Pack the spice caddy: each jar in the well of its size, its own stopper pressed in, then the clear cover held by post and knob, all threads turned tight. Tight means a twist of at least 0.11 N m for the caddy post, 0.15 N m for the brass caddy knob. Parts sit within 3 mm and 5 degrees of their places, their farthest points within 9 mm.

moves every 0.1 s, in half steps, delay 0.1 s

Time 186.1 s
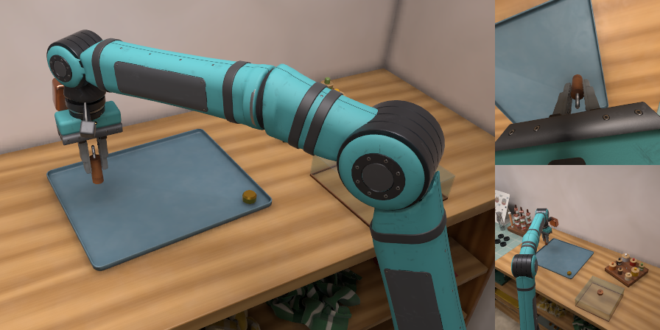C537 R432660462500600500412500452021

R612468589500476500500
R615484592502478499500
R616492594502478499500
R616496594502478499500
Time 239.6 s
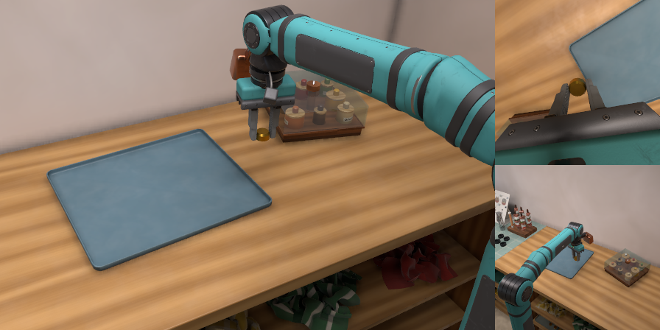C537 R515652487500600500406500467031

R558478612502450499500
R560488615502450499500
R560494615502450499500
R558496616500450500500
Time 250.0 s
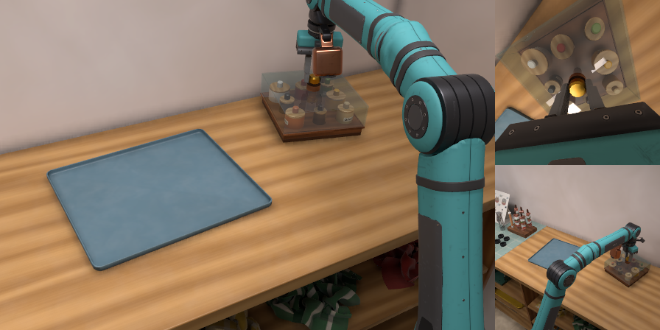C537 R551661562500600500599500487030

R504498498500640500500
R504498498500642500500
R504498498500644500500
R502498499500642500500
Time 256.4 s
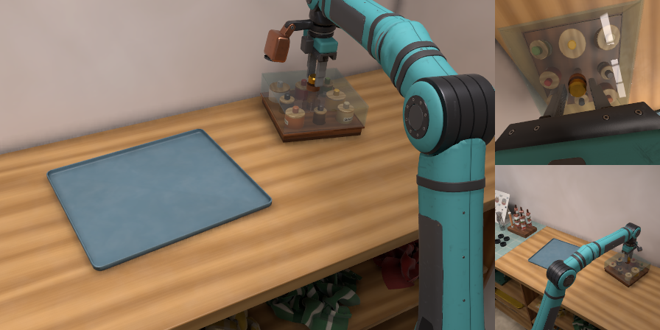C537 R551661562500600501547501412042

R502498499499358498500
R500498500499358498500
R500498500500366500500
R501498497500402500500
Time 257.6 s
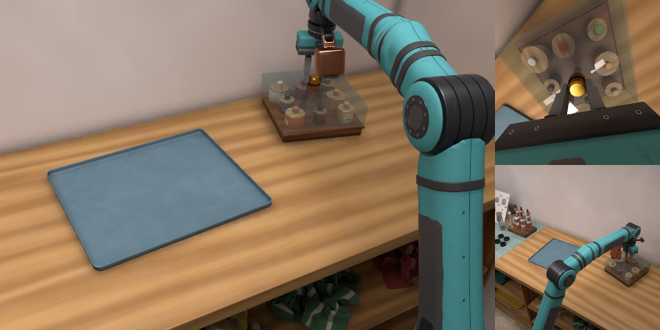C537 R551661562500600500600500504031

R502498499500586500500
R502498499500620500500
R502498499500636500500
R502498499500640500500
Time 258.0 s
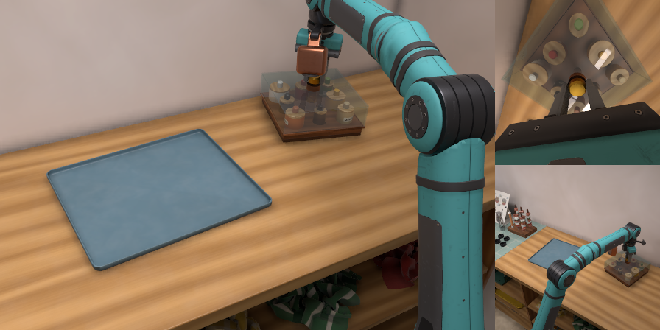C537 R551661562500600500588500452031

R504496498500642500500
R504496498500642500500
R504496498500644500500
R504496498500644500500
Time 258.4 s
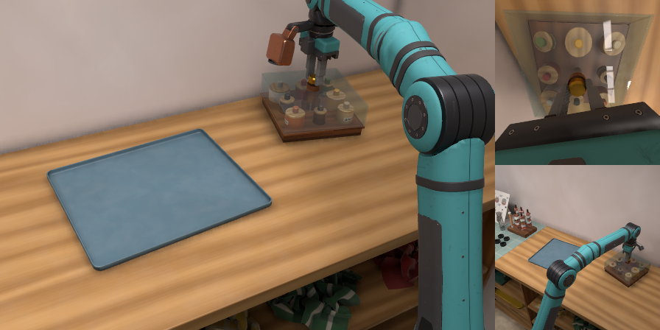C537 R551661562500600500538500407031

R504496498500642500500
R504496498500642500500
R504496498500642500500
R504496498500642500500
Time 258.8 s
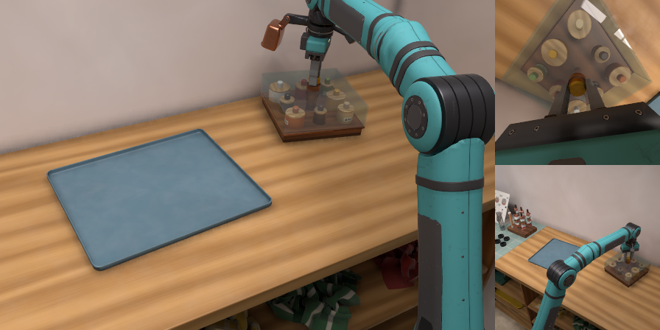C537 R551661562500600500461500408031

R504496498500642500500
R504496498500642500500
R504496498500644500500
R504496498502644499500
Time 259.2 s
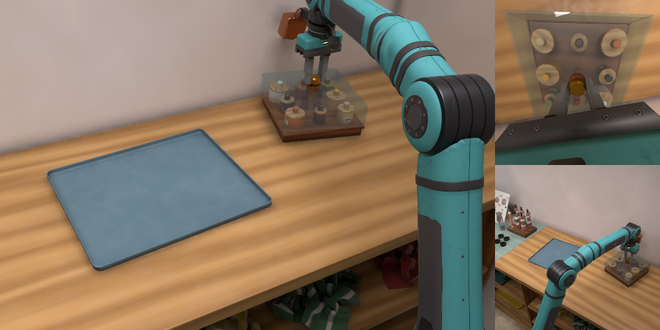C537 R551661562500600500407500463031

R504496498502644499500
R504496498502642499500
R502496499500642500500
R502496499500642500500
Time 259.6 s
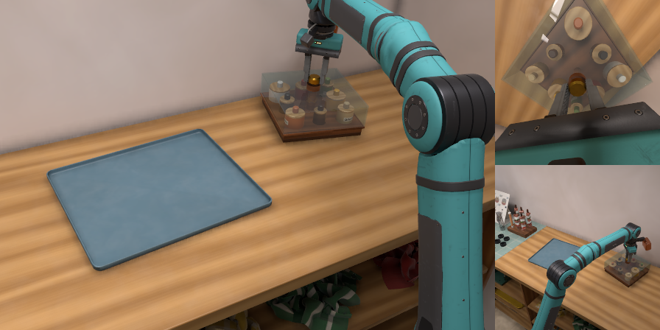C537 R551661562500600500408500540031

R502496499500642500500
R501496497500642500500
R502496499500642500500
R502496499500642500500
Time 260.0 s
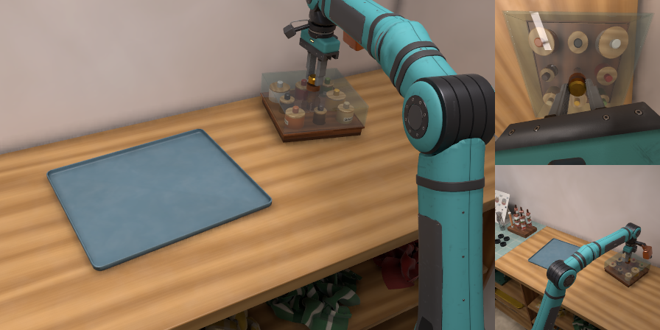C537 R551661562500600500464500593031

R502496499500640500500
R502496499500640500500
R502496499500640500500
R502496499500642500500
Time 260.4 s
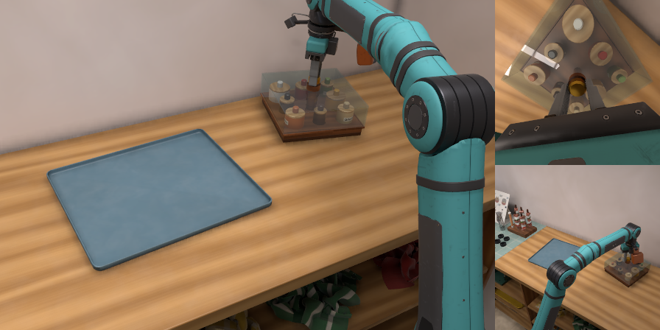C537 R551661562500600500540500592031

R502496499500634500500
R502496499500598500500
R502496499500556500500
hold
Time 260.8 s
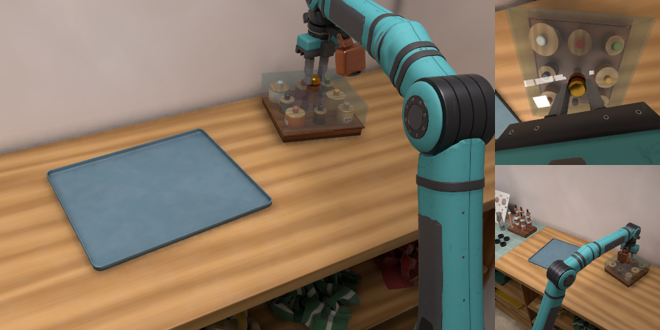C537 R551661562500600500589500546031

hold
hold
hold
R502496499500498500511
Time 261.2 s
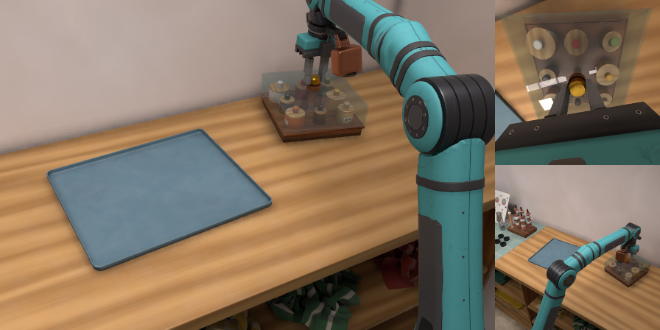C537 R551661562500600500591500541031

hold
hold
hold
R501496497500476500500
R501496497500436500500
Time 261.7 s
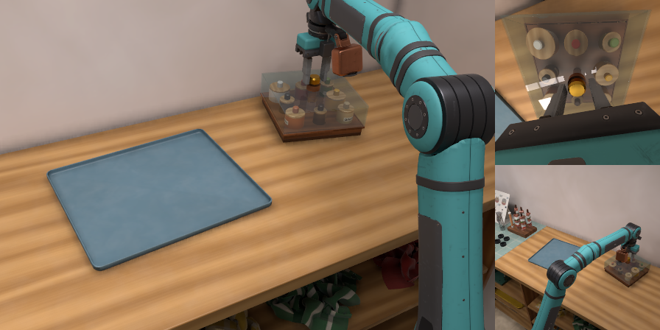C537 R551661562500600500591500541042

R501496497500394500500
R501498497500370500500
R501498497500362500500
R502498499502360499500
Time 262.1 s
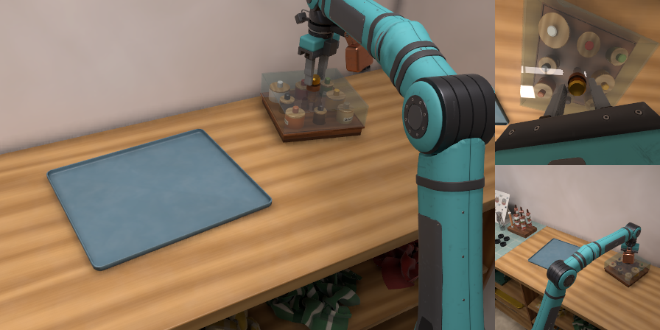C537 R551661562500600500556500583042

R502498499502360499500
R501498497502358499500
R501498497500358500500
R501496497500358500500
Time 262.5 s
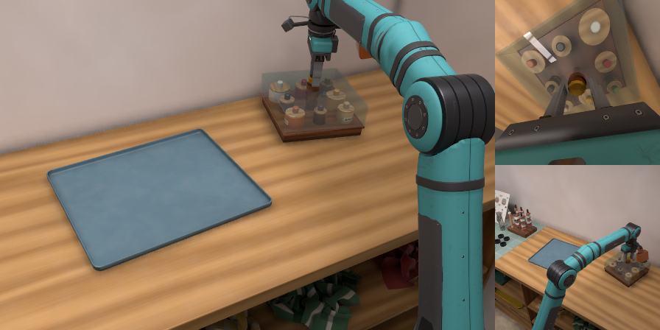C537 R551661562500600500491500600042

R501496497500358500500
R501496497501360502500
R501498497501360502500
R502498499501360502500
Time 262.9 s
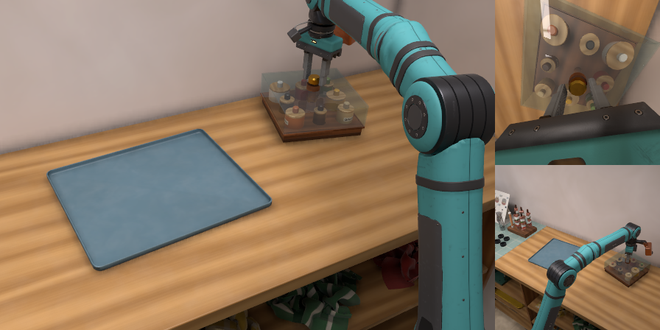C537 R551661562500600500423501563042

R502498499500358500500
R502498499500358500500
R501496497500358500500
R501496497501360502500
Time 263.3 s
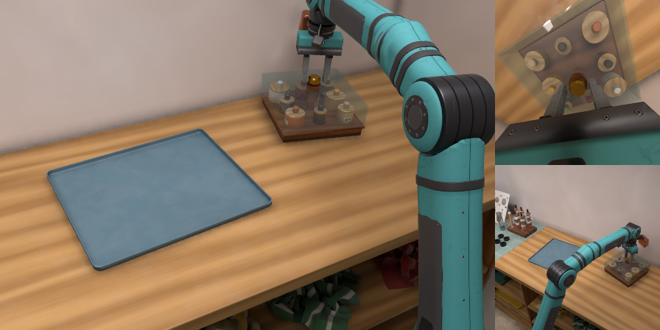C537 R551661562500600500402500480042

R501496497501360502500
R502498499500360500500
R502498499500358500500
R502498499500358500500
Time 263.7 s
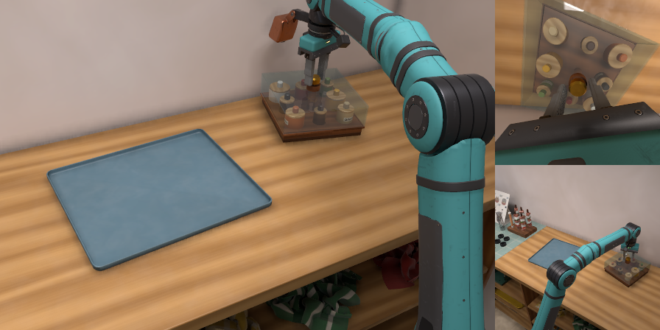C537 R551661562500600500444500417042

R501498497500358500500
R501496497500360500500
R501496497500360500500
R502496499500360500500
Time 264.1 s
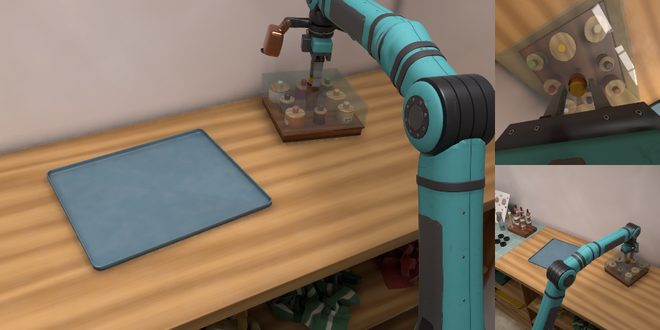C537 R551661562500600501510500401042

R502498499500358500500
R502498499499358498500
R499498498499358498500
R499498498499360498500
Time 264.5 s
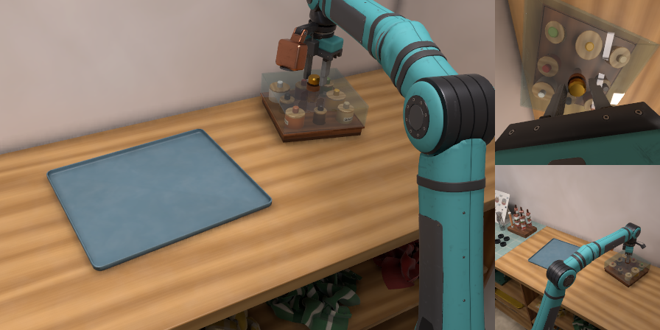C537 R551661562500600501578501437042

R499498498500382500500
R501498497500424500500
hold
hold
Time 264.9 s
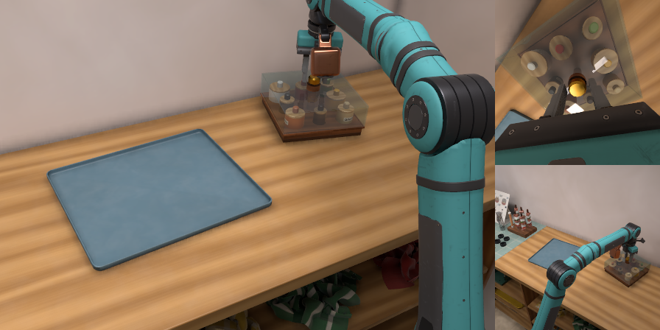C537 R551661562500600500600500502042

R502496499500498500460
R502496499500500500460
R502496499500500500468
hold
